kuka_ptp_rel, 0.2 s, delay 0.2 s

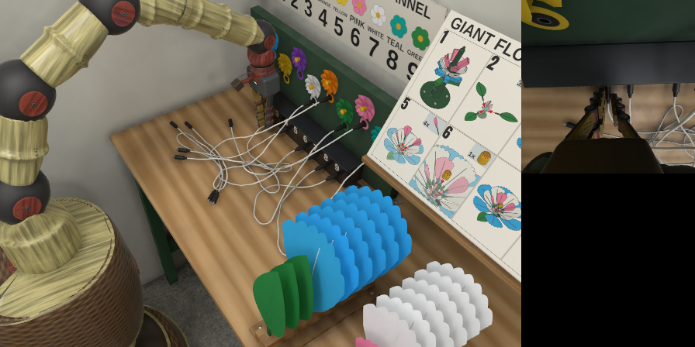R joints -12 24 30 71 -1 52 8, 693 140 36, 4 0 -100, 8 -100 1, 10. Torso joints 71. Camera 179 -831 919, 32 63 -71, 88 -48 -4

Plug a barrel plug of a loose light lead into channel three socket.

PTP_REL {A1 0.10, A2 1.22, A3 -0.53, A4 -1.29, A5 0.03, A6 0.65, A7 -0.13}
GRIP(0.0)
